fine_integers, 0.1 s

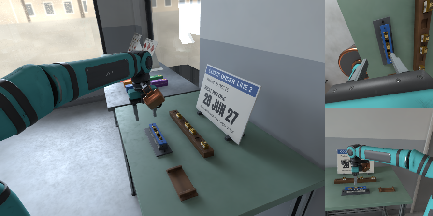R 366 400 137, 1 0 -100, 99 12 1, 64. Camera 316 -306 524, 15 88 -45, 98 -21 -7
36640,40009,13722,20826,23435,87,6393

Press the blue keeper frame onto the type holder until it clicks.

36190,39955,14741,20848,23453,34,6393
